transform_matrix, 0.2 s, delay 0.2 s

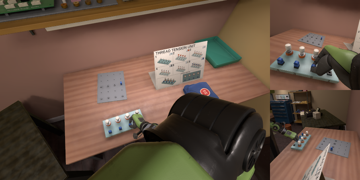R 306 -180 54, 25 34 -90, 87 -49 5, 0, tips 16 37 124, 17 56 125, 7 44 65, -10 42 58. Base. Head -40 57. Camera 104 -45 836, 41 -35 -84, -64 -77 0
matrix: 0.425 0.870 0.251 0.306 0.801 -0.490 0.344 -0.180 0.422 0.055 -0.905 0.054; gripper: 0.000; thumb: 0.016 0.037 0.124; index: 0.017 0.056 0.125; middle: 0.007 0.044 0.065; ring: -0.010 0.042 0.058
base: 0.000 0.000 0.000
head: -0.698 1.001

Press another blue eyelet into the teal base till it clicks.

matrix: 0.423 0.870 0.253 0.306 0.801 -0.490 0.344 -0.181 0.423 0.057 -0.904 0.056; gripper: 0.007; thumb: 0.016 0.029 0.124; index: 0.016 0.064 0.125; middle: 0.007 0.044 0.067; ring: -0.010 0.041 0.060
head: -0.698 1.002
